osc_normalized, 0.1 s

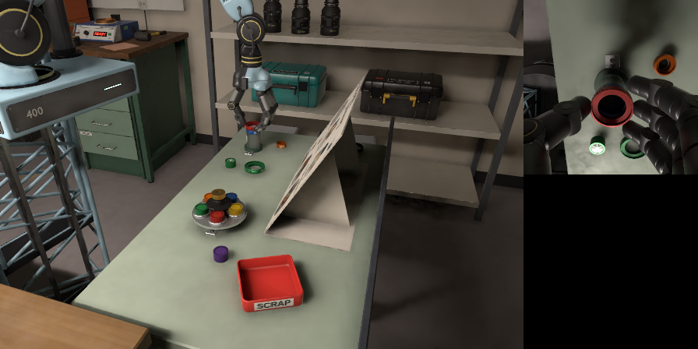R 357 502 94, 0 0 -100, 98 18 0, 47, tips 0 -35 176, 30 27 177, 0 35 178, -30 26 177. Camera 960 -489 553, -44 76 -49, 87 50 -1

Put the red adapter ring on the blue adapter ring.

[0.001, 0.001, 0.002, -0.004, 0.001, -0.307, 0.59, 0.000, 0.000, 0.000, 0.000, 0.000, 0.000, 0.000, 0.000, 0.000, 0.000, 0.000, 0.000]
